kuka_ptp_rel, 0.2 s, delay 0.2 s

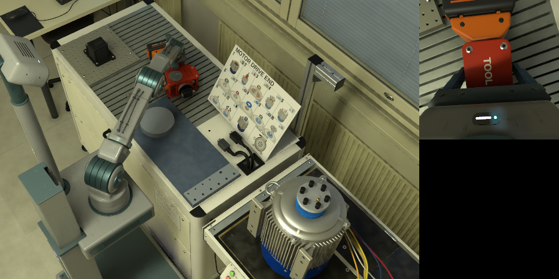R joints -27 68 14 51 5 43 -47, 668 462 42, 12 40 -91, 96 -28 1, 105. Torso joints 597. Base. Camera -274 -964 1798, 38 45 -81, 78 -62 2

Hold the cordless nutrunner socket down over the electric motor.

PTP_REL {A1 0.48, A2 -1.44, A3 0.16, A4 1.76, A5 0.06, A6 -0.24, A7 -0.14}
